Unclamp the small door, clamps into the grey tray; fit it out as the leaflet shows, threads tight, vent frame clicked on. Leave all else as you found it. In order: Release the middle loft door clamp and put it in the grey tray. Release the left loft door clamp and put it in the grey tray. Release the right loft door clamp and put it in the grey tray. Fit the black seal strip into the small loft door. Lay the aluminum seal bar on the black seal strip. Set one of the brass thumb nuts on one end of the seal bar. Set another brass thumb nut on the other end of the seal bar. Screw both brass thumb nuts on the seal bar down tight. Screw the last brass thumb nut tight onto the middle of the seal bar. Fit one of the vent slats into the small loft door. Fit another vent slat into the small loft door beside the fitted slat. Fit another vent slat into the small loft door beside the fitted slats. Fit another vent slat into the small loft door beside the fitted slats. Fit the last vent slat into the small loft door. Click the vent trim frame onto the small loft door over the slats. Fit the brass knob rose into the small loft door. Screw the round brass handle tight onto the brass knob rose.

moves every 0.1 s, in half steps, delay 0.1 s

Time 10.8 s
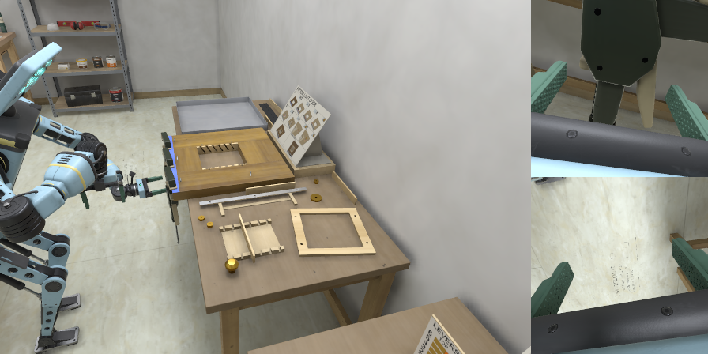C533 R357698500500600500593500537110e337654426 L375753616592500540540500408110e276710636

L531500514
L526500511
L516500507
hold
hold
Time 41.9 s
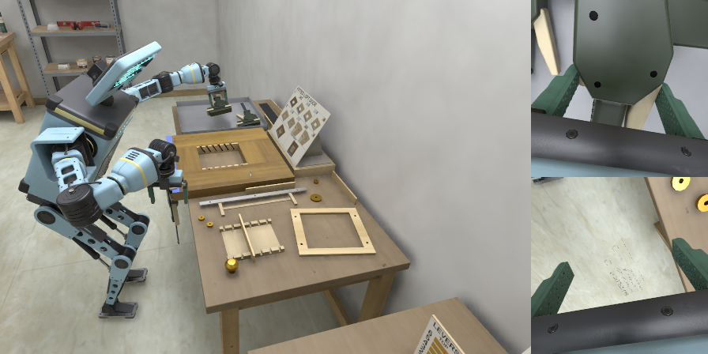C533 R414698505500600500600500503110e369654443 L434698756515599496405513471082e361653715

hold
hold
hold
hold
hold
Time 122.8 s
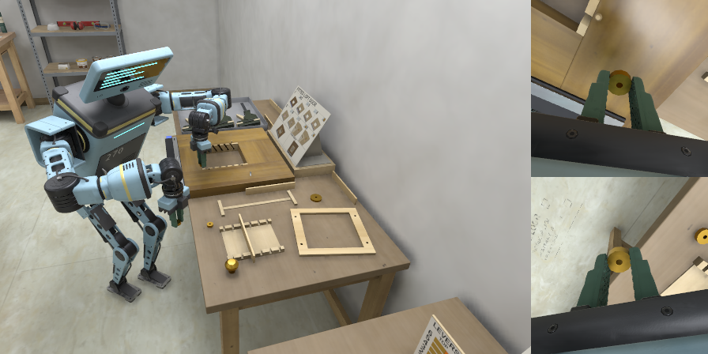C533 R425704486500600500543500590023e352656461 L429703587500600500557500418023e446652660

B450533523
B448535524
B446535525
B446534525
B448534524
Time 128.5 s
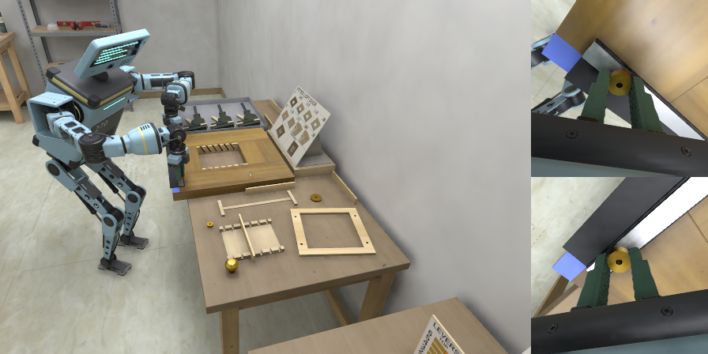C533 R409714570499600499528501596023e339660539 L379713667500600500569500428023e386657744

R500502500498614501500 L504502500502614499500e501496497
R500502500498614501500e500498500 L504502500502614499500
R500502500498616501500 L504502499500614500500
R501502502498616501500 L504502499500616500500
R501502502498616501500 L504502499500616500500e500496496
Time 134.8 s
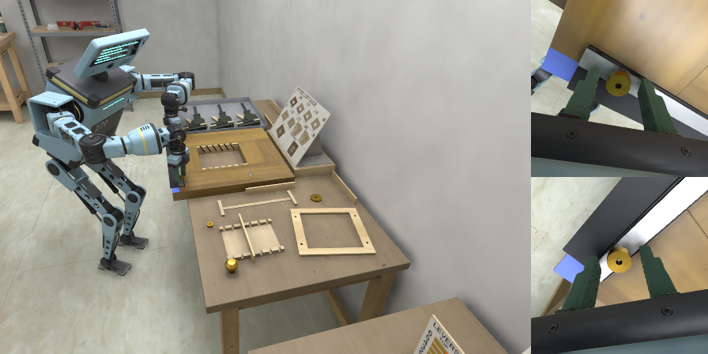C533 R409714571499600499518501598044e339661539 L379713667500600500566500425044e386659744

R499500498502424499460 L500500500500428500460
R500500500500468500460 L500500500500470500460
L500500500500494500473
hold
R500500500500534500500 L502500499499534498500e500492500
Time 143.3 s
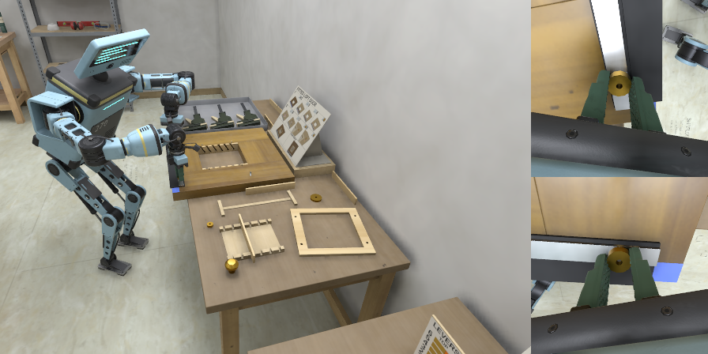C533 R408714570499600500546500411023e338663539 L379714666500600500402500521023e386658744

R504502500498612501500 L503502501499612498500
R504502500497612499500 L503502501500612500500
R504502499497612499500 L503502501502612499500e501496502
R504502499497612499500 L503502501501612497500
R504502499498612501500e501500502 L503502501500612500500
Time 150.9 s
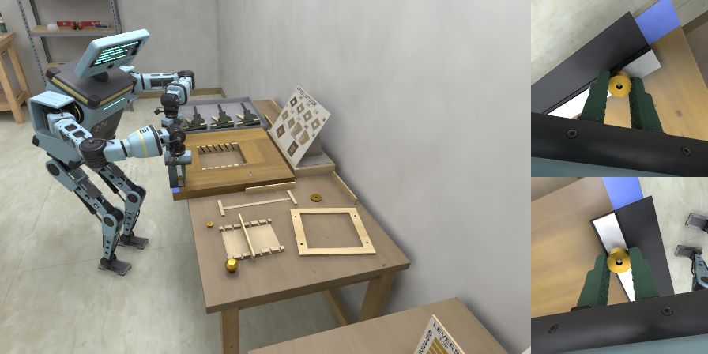C533 R408715571499600500400499495023e338666540 L379714667500600500561500579023e386657744

R501502497498578501500 L502500499499578498500
R501500497498534501500 L502500499500534500500
hold
hold
R501500497500500500521 L502500499500498500521
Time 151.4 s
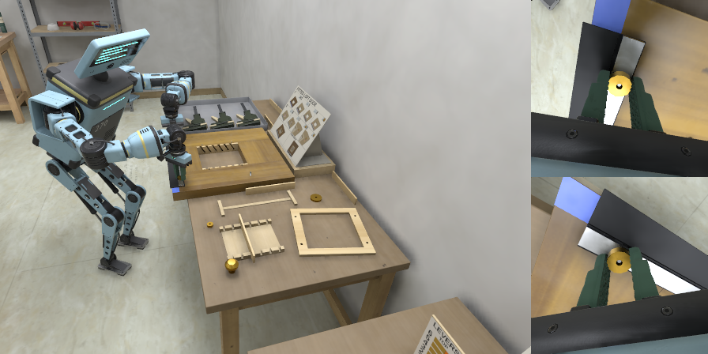C533 R409715571499600500413499550023e339667540 L379714667500600500594500534023e386657744

hold
hold
hold
hold
R500500500500466500500e502492499 L500500500500466500500
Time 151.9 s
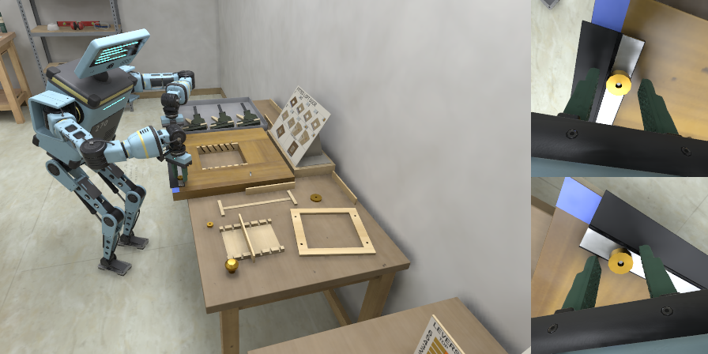C533 R409715570499600500413499550044e338667540 L379714667500600500594500535044e386657744

R500502500500420500500 L500500500500420500500
R500500500500396500500 L500500500500396500500e500496500
R500500500500390500500 L500500500500390500500
R500500500502388499500 L500500500500388500500
R500502500503388501500e499492498 L500502500500388500500
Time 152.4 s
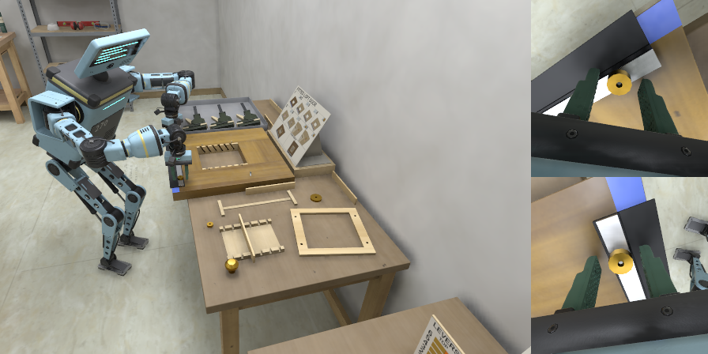C533 R409715570499600499404499472044e339666540 L379714667500600500540500592044e386657744

R500500500500388500500 L500500500500388500500
R500498500500388500500 L500500500500388500500e500496500
R500500500500388500500 L500500500500388500500
R500500500502388499500 L500500500500388500500
R500502500503388501500e499494498 L500500500500388500500
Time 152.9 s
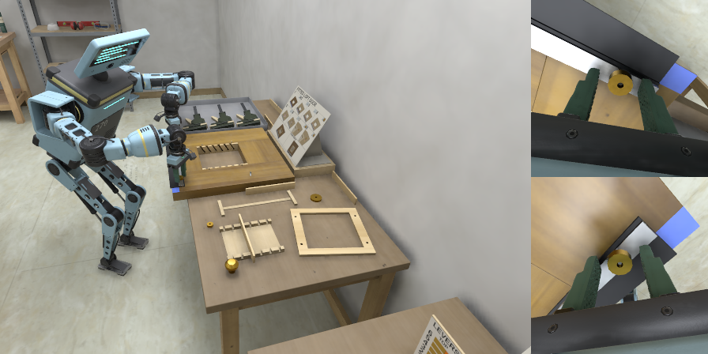C533 R409715570499600499478499402044e339664540 L379714667500600500440500580044e386657744

R500498500500388500500 L500500500500390500500e501498502
R500498500500388500500 L500500500500390500500
R500500500500390500500 L500500500500388500500
R500500500502390499500 L500500500500388500500
R500500500502388499500e499492498 L500500500500388500500e500500500
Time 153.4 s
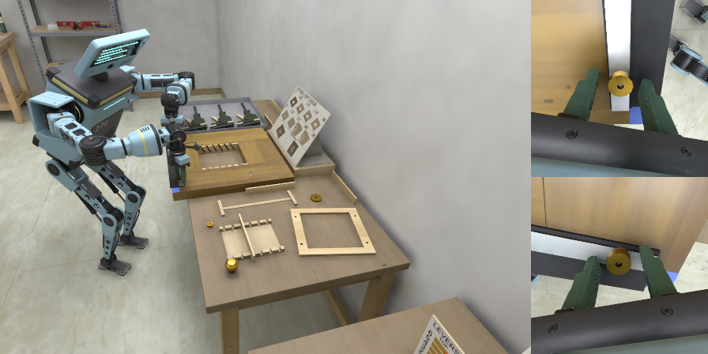C533 R409715570499600499574500432044e339663540 L379714667500600500401500487044e386658744

R500500500500388500500 L500500500500388500500
R500500500500388500500 L500500500500388500500
R500502500500388500500 L500502500498388501500e499500503
R500500500502388499500 L500500500499388498500
R500498500502388499500e502492499 L500498500499388498500
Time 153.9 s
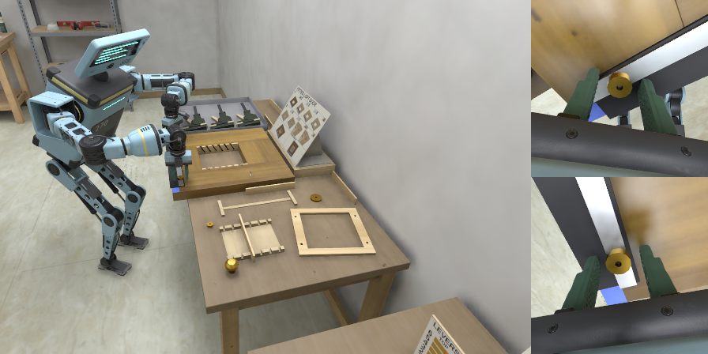C533 R409715570499600499595501531044e339662539 L379714667500600500463500407044e386659744

R500500500500388500500 L500500500498388501500
R500500500500388500500 L500500500498388501500
R500500500502388499500 L500500500500388500500e501498502
R500500500502390499500e499492498 L500500500500390500500
R500500500500390500460 L500500500500390500460
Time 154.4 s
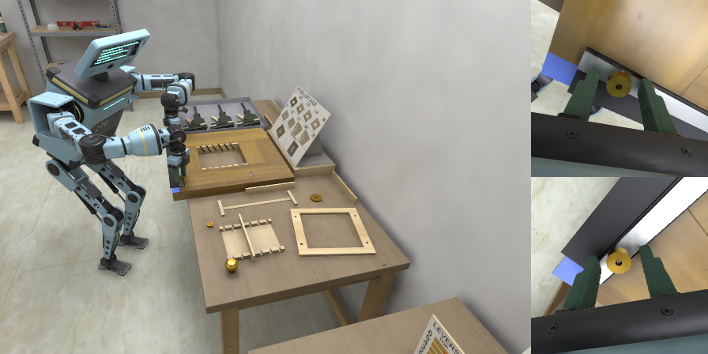C533 R409715570499600500519500598044e339662539 L379714667500600500563500422044e386659744

R500500500500422500460 L500500500500422500460
R500500500500468500460 L500500500500468500461
R500500500500494500473
hold
R500500500500532500500 L502500499500532500500
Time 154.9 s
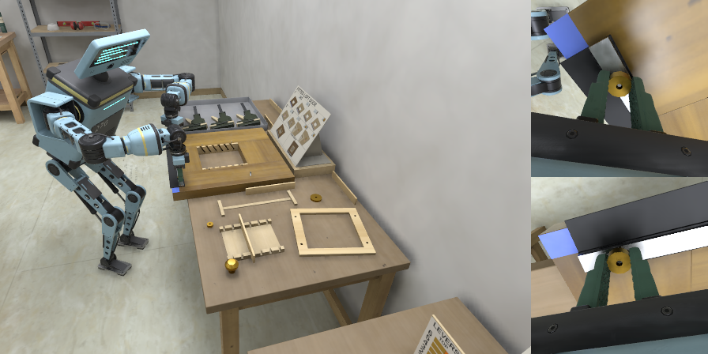C533 R409715571499600499474501597023e339661539 L379714667500600500591500458023e386660744

R500500500500576500500 L502500499500576500500
R500500500500600500500e500498500 L502500499500602500500e500494500
R500500500498606501500 L502500499500608500500
R500500500498606501500 L502500499500610500500
R500500500498606501500 L502500499500610500500e500498500
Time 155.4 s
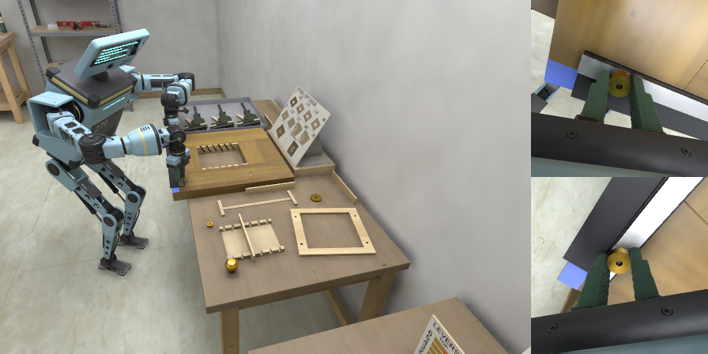C533 R409715570499600500549501587023e338661539 L379714667500600500535500407023e386659744

R500500500498606501500 L500500500500608500500
R500500500498606501500e503498501 L500500500500608500500e500492500
R500500500498606501500 L500500500500608500500
R501500502498606501500 L500500500500608500500
R503500501498606501500 L500500500502608499500
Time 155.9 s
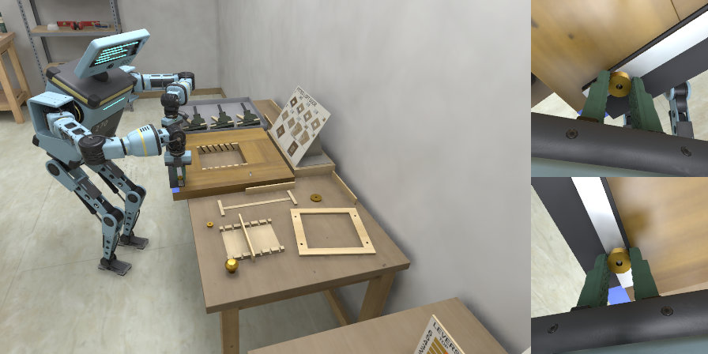C533 R408715570500600500600500506023e338662539 L379714666500600500439500421023e386659744

R503500501498606501500e503500503 L501500502502608499500e500492500
R503500501500606500500 L501500502502608499500
R503500501500606500500 L503500501502608499500
R503500501500606500500e501500502 L503500501502608499500e502496499
R503500501500606500500 L503500501502608499500
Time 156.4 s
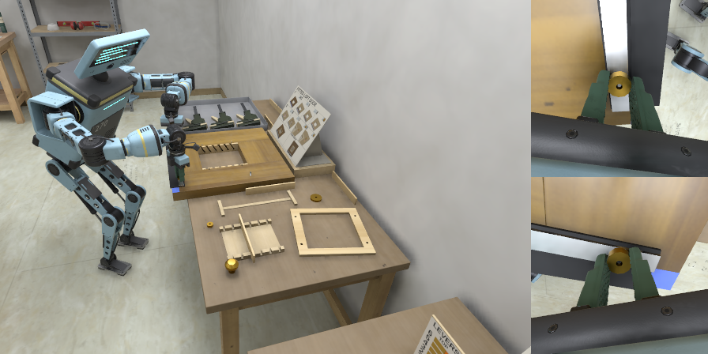C533 R408715570499600499559500419023e338664539 L379714666500600500401500511023e386658744

R504500500498608501500 L503500501502608499500
R504500500498608501500 L503500501502606499500e501494497
R504500499498606501500 L503502501500608500500
R504500499497606499500e500500500 L503502501500608500500
R504500499497608499500 L503502501502608499500
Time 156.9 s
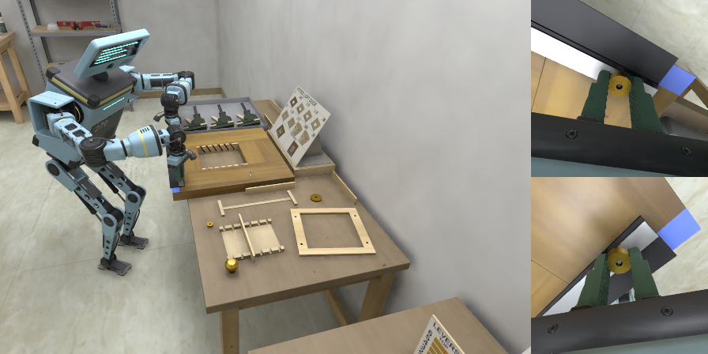C533 R408715571499600500463499407023e339665540 L379715667500600500457500590023e386658744

R504500499497606499500 L503502501502608499500e501494502
R502500499500486500500 L502500499500486500500
hold
hold
hold
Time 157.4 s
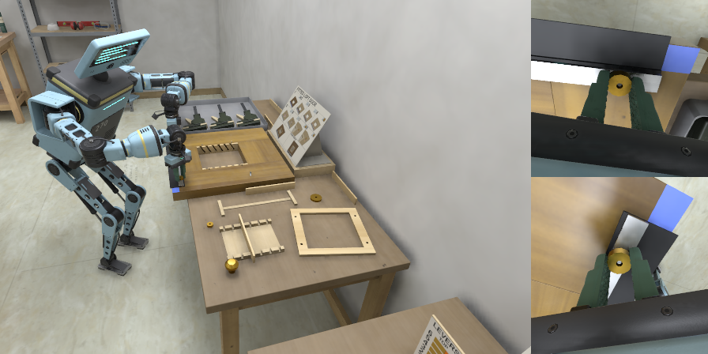C533 R408715571499600500441499419023e338665540 L379715667500600500481500598023e386657744

hold
R503500501500546500500
R503502501500594500500e500502500
R503502501498614501500
R500500500500486500500 L500500500500500500500
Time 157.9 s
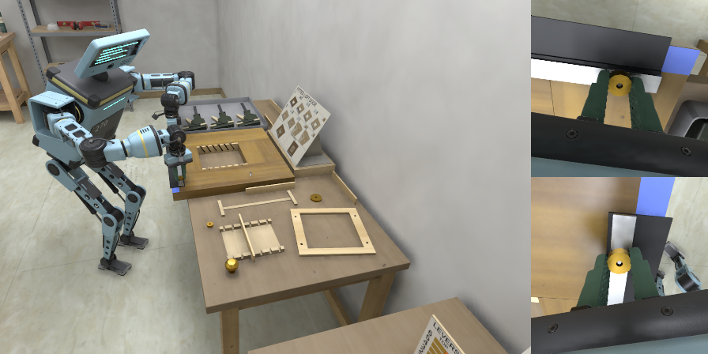C533 R408715571499600500413499451023e338665540 L379715667500600500480500598023e386657744

hold
hold
hold
hold
R500500500500516500500 L500500500500524500500
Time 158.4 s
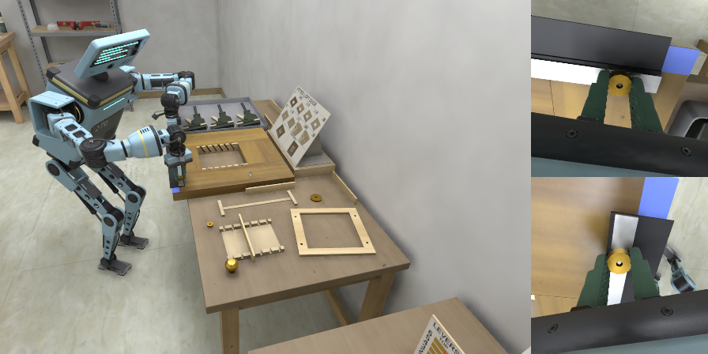C533 R408715571499600500421499439023e338666540 L379715667500600500480500598023e386658744

R500500500500538500500 L500500500500550500500
R500500500500548500500 L500500500500562500500
R500500500500550500500 L500500500500562500500
R502500499498552501500 L500500500500562500500e500494500
R502500499498552501500 L500500500500564500500
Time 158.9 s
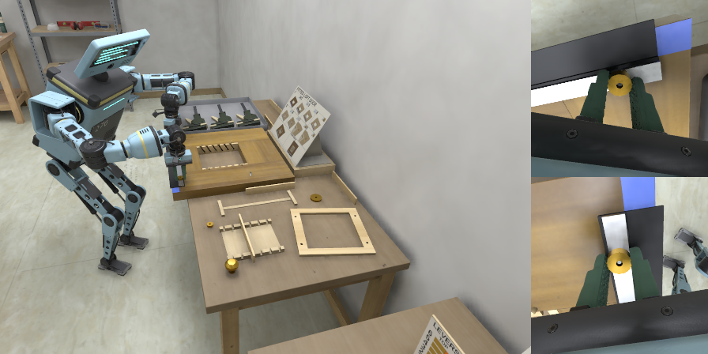C533 R408715571499600500405499469024e338667540 L379714667500600500525500597025e386658744

R501500502500550500500 L500500500500562500500
R501500502500550500500e500496500 L500500500500560500500
R503500501500548500500 L501500497500560500500
R502500499500548500500 L501500497500560500500
R502500499500548500500 L499500498500560500500
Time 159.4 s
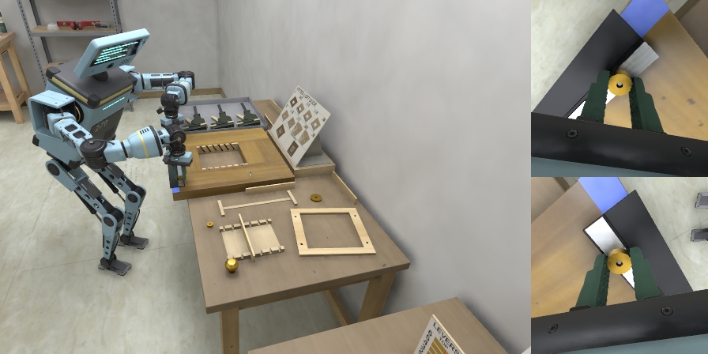C533 R408715571499600500401499514024e338667540 L379714666500600500573500568024e386657744

R503500501500546500500 L498500501500562500500
R503500501498548501500 L500500500500562500500e500494500
R502500499498548501500 L500500500500558500500
R502500499500530500500 L500500500500536500500
R502500499500512500500
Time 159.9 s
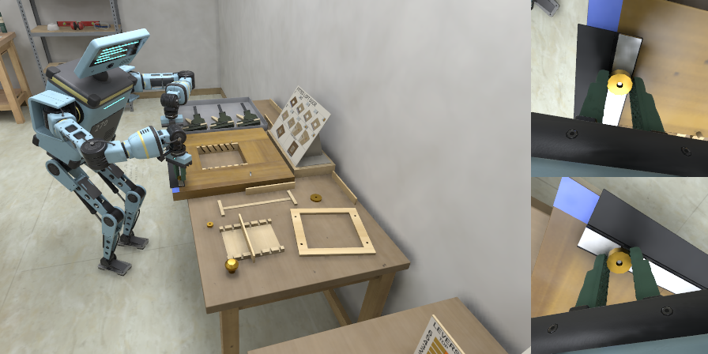C533 R409715571499600500415499553024e339668541 L379714666500600500598500522025e386657743

L500500500500502500500
hold
R502500499500502500510 L500500500500500500510
hold
hold
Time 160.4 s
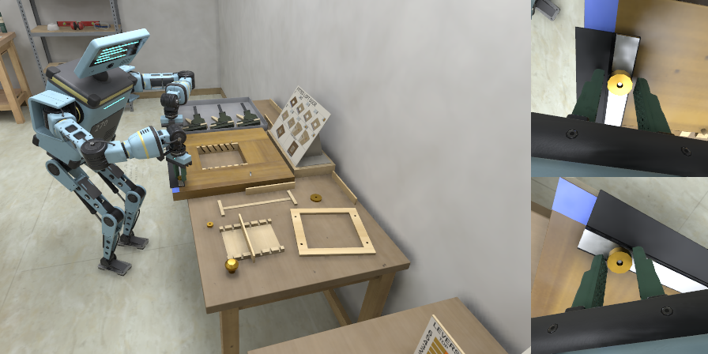C533 R409715571499600500416499555034e339668541 L379714666500600500598500520035e386657744

hold
R500496500 L500496500
R500480500 L500480500
R498464494500496500511 L504462505500496500506
R486458469500478500500 L524456529499472498500
R475462437499458498500e465478460 L547464559499444496500
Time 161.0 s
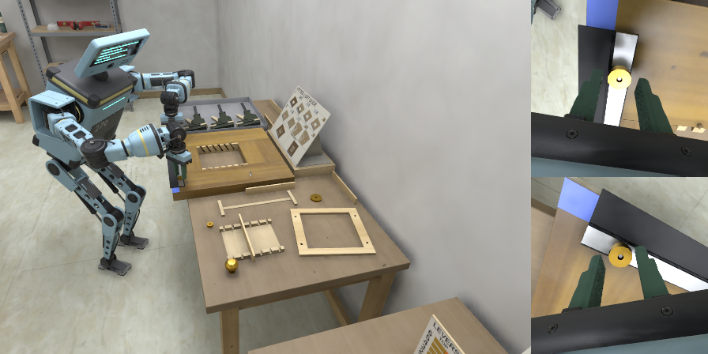C533 R409711570499600500416499554040e339666540 L379710667500600500598500521041e386655744

R464476409501442497500e449480447 L566478580498422494500e466484578
R458492394502432499500e442486445 L574490591498410494500
R458498388500428500500 L578494596497408493500
R456498388500426500500 L577496599497408493500
R456498388500426500500 L577496599496406491500
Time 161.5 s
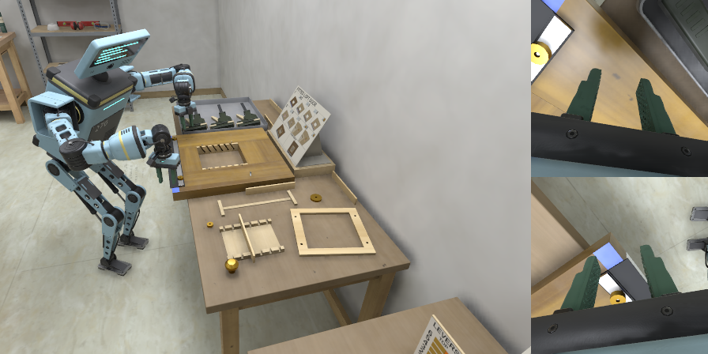C533 R399706546500600500400500503045e325662527 L397705688506600500560497580041e376652764

R456498388500426500500 L579496598494406491500e460498550
R459498389500426500500 L579496598493408492500
R458498388500426500500 L578496596492408490500
R458498388500426500500 L577498597492408490500
R459498389499426498500 L577496597489408489500
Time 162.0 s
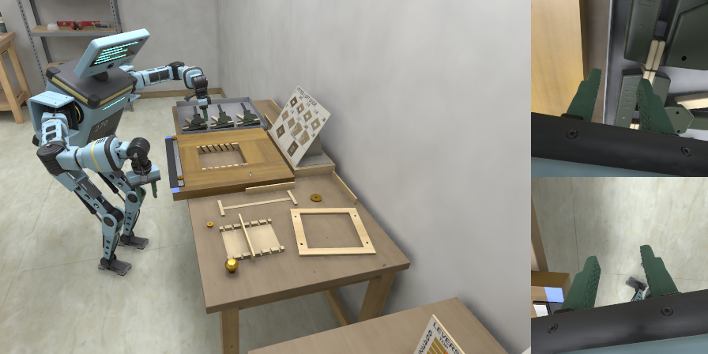C533 R387705515500600501422500438045e311661519 L419704715513599502475501597041e366653776

R459498396499430498500e477486490 L578496596487408490500e487498516
R462498403497436499500 L578496596487408490500e495496504
R472498427497450499500 L579494598485408489500e500502500
R482500453500468500500 L578496596484408487500e503502497
R494500479500484500500 L575498593484412487500e515502488
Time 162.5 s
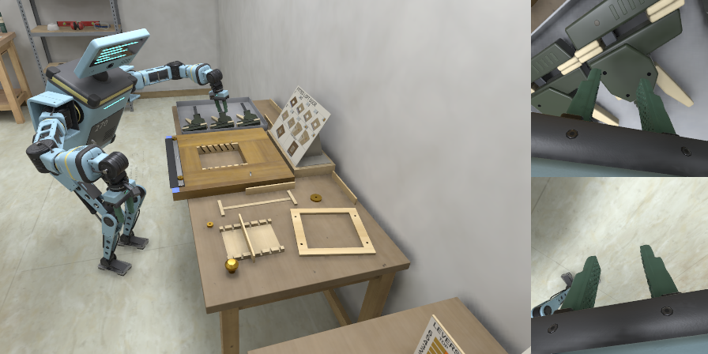C533 R377704489500600500471500404045e306658517 L440702741519598504410516541041e363654779

R500498494 L570496584485420489500e519502482
L553496563490438491500e519496482
L535498540493460494500e513500484
L518496519497482497500e507504491
L506500504499496498500e501500497
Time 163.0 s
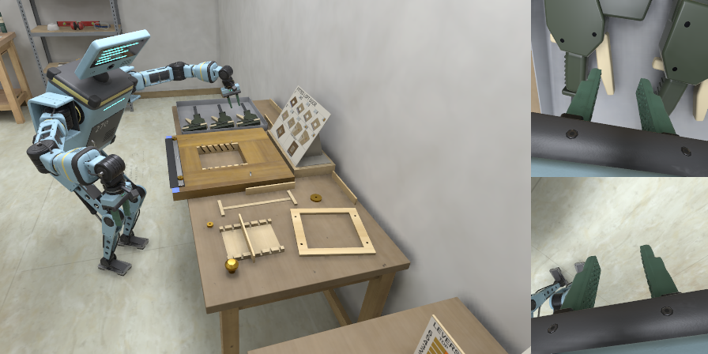C533 R376704486500600500478500403045e306658517 L456702761524597507406525476041e367654775

L499504498502500499500e499498503
Le498498501
hold
hold
R498508501
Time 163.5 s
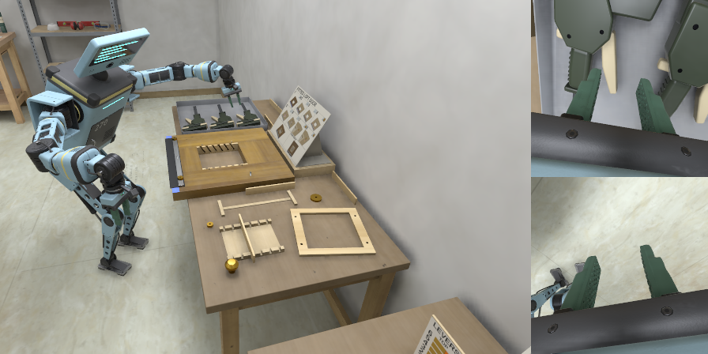C533 R376703486501600500477500403045e306657517 L457701762525596507407526474041e367654775

hold
hold
L500498500
hold
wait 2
B502501500
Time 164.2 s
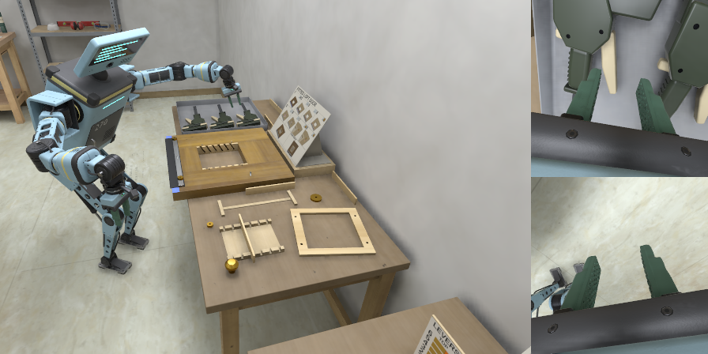C533 R376704486500600500477500403045e306657517 L457701762525597507407526474041e367654775

B509505500
R502500499 B519511500
B529518501
B538523501
B546527501
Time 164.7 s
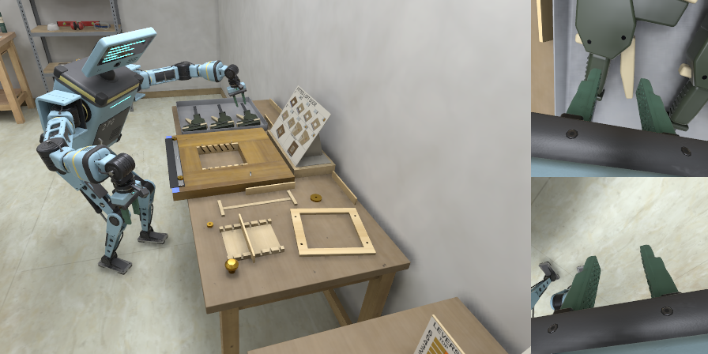C533 R386704489500600500478500403045e314657520 L467701765525597507407526474041e376654777

B551529501
B554531501
B555533501
B555533501
B553532501
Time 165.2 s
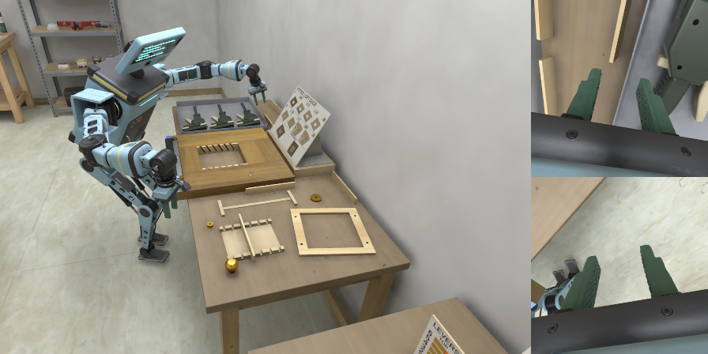C533 R419704499500600500478500402045e346657529 L499701776525597507407526473041e406654787

B550529501
B544526501
B537521500
B528517500
R496498500500500500500 B519511500
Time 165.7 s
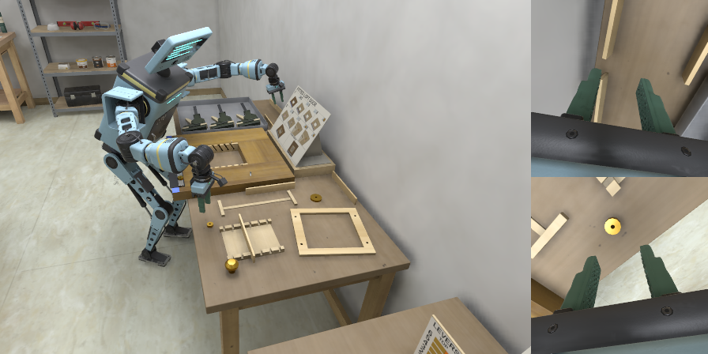C533 R447704508500600500478500402045e375657538 L526702785525597507407526473041e434654796

B509505501
hold
hold
R497500499
hold
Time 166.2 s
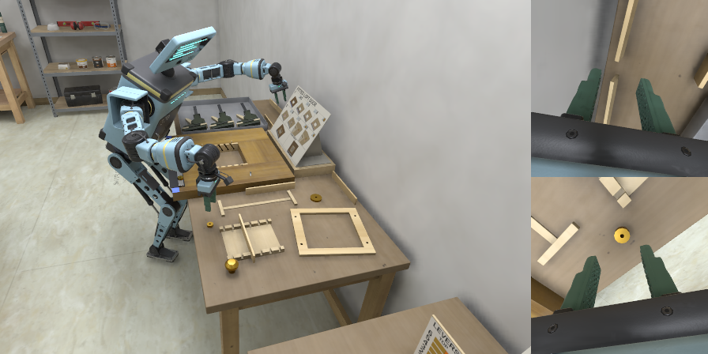C533 R451704509500600500478500402045e381657540 L529701786525597507407526473041e440654798

hold
hold
hold
R497516499e499516496 L507508484500500500490e507512491
R496534500e494522496 L515516466
R491554499 L524524446
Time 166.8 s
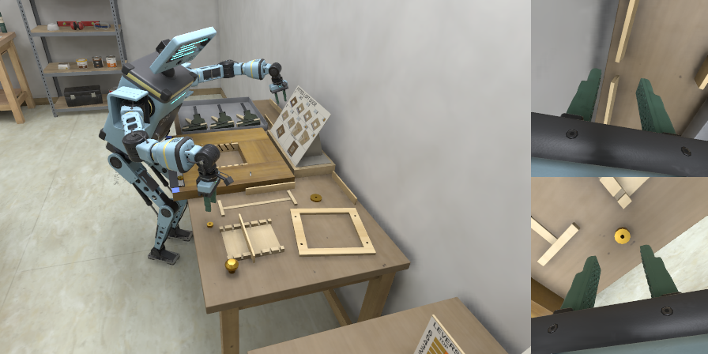C533 R451705509500600500478500402045e381658540 L530702785525597507407526473040e440655797

R491562499 L531528430500502500500
R491562499 L530536424
R496548500 L532536427
R497540499 L527536442
R500536500 L523538459
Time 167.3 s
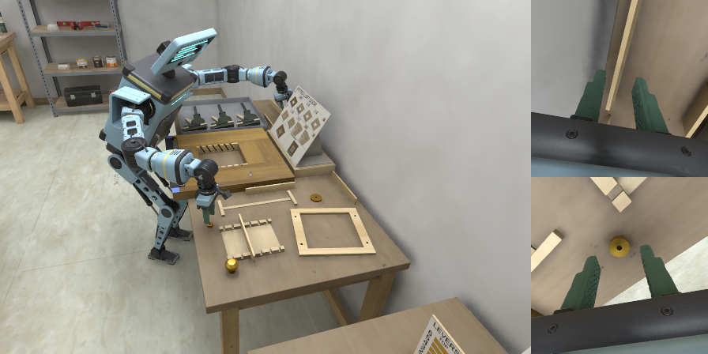C533 R449720509500600500478500402045e378664539 L537710767524597507407525474031e450659786

R500532500 L517538478
R500528500 L512538493499502498500
R500516500 L509536501
L508528503
L505516502
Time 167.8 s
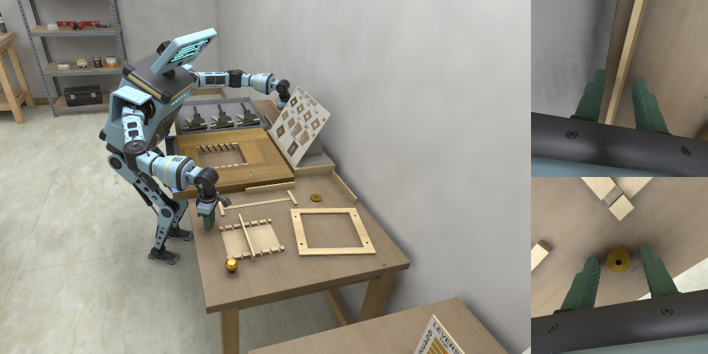C533 R449728509500600500479500402045e378667539 L541721761525597507407526475031e453663779

hold
hold
R500500500500500500460 L500500500500500500470
R500500500500500500460
R500500500500500500460
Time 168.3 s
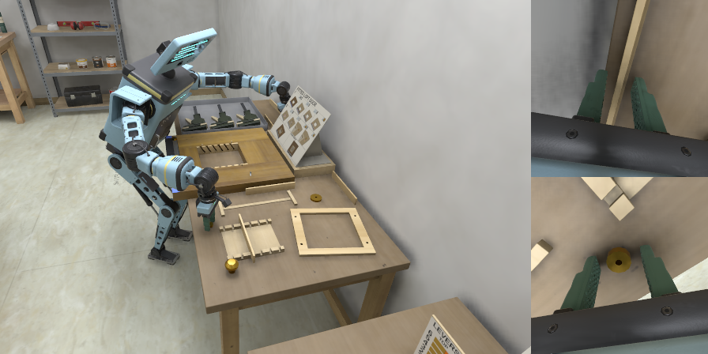C533 R449728509500600500479500402041e378667539 L542723762525597507407526475021e454664778

R500500500500500500473
hold
hold
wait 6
R500478500 L496480500
R500454500 L493458498e496474512
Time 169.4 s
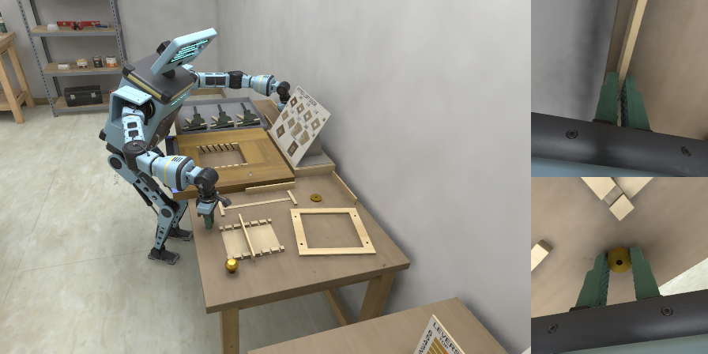C533 R449728509500600500479500402024e378667539 L542723761525597506407526475006e454664778

R498432501 L490434497
R498420505500494500500e494466496 L486422497
R497422525500472500500 L470424488500504504500
R493438548500450500500 L447436480500508506500
R490466566500428500500 L419460469501516508500
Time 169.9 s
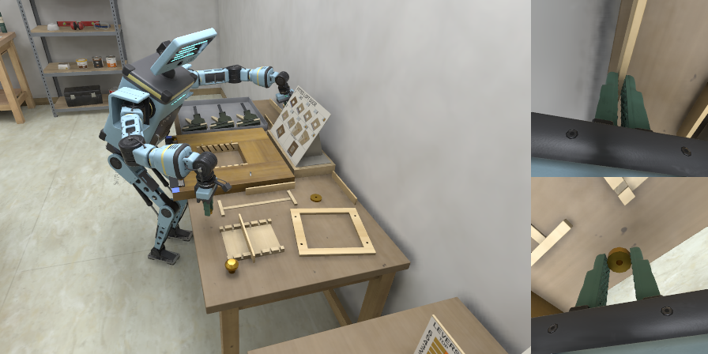C533 R448710511500600500487500401024e376661538 L538706760524597506406525476006e452656783

R488486580500412500500 L396482459500520511500
R487496587500406500500 L386496455499522513500
R488498589500406500500 L383498454500524515500e462496545
R488500589501406502500e486496497 L382498452500524515500
R487498587501406502500e493494498 L382498452500524515500
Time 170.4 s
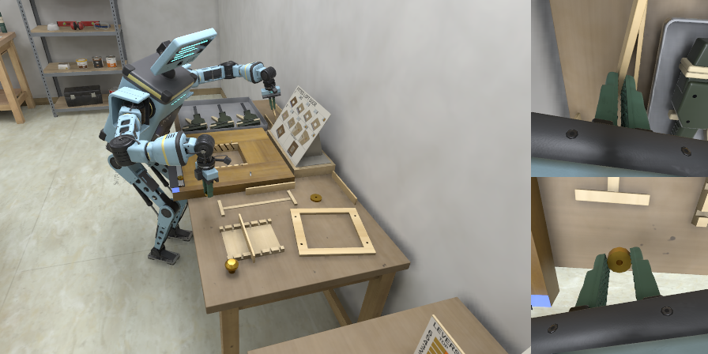C533 R445706532500600499562499422024e369660536 L511700750517599503402517493006e442654796

R489496586502406499500e493496498 L383498454498522516500
R489500586502406499500e500502500 L383500454498522516500
R489498586500408500500e507502502 L388498456499522513500
R489498588500408500500e514500503 L396496459500522511500
R489498586501406502500e521502505 L421498469500516511500
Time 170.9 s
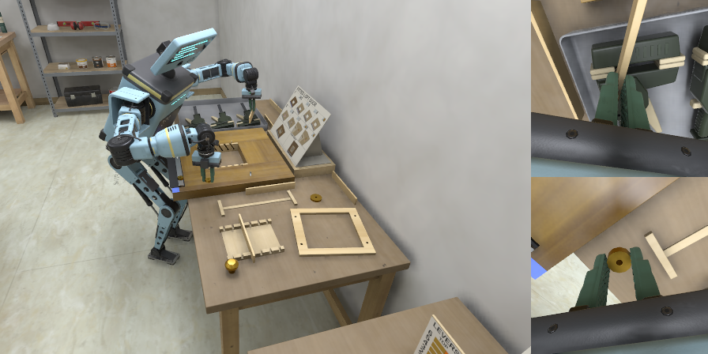C533 R442705556500600500600500500024e368660536 L480699737505600500401505514006e436654802

R489498586501406502500e526502507 L449500479499510509500
R489498586500406500500e532502509 L476500488
R487498587500406500500e534502510 L492500497
R487498587502406499500e537504511
R489496586502406499500e545502517
